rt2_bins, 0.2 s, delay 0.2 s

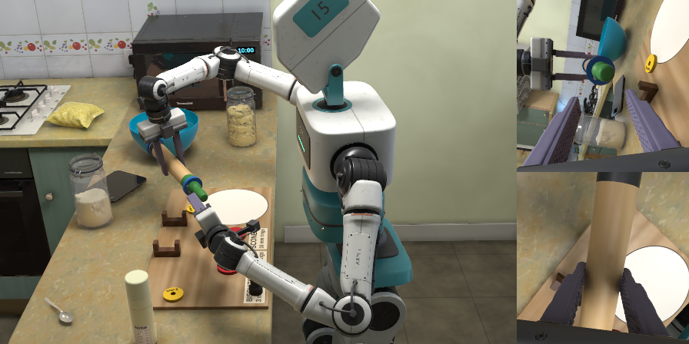R 494 -189 155, -12 -10 -99, -91 -38 15, 43. L 429 59 158, 25 -96 -9, -38 -2 -93, 60. Base. Camera 413 1594 1074, -8 -88 -47, -99 11 -4

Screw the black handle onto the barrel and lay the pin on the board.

0 129 134 131 130 119 199 189 116 145 123 153 200 159 156 128 128 128
